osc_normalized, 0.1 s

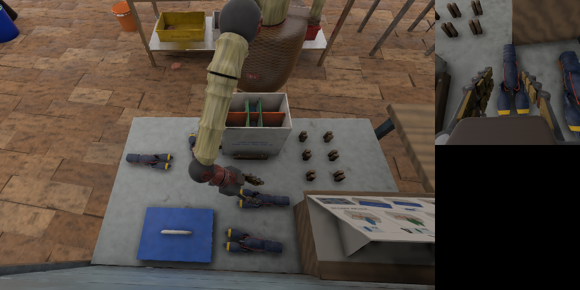R 716 153 60, -17 68 -71, 98 22 -2, 60. Base. Camera 951 101 821, -44 -18 -88, -32 95 -4

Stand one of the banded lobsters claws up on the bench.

[0.004, 0.004, -0.015, 0.006, -0.004, 0.017, 0.09, 0.000, 0.000, 0.000]
